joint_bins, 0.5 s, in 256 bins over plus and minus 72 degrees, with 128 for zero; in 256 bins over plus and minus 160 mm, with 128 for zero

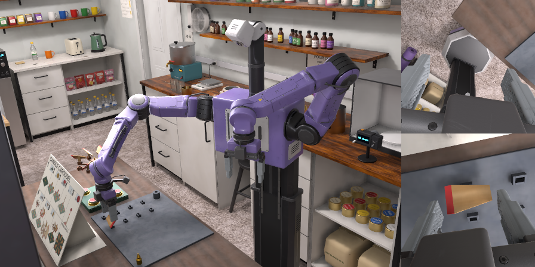R joints 104 54 48 80 -54 -73 55, 548 -398 74, 0 0 -100, -28 -96 0, 72. L joints 166 28 29 114 -9 -84 77, 424 183 358, 0 0 -100, 25 -97 0, 94. Torso joints 833. Base. Camera 1396 832 987, -71 -60 -38, -62 78 -7

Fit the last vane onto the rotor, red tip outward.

124 126 127 125 127 133 126 195 128 128 128 128 128 128 128 255 128 128 128 128
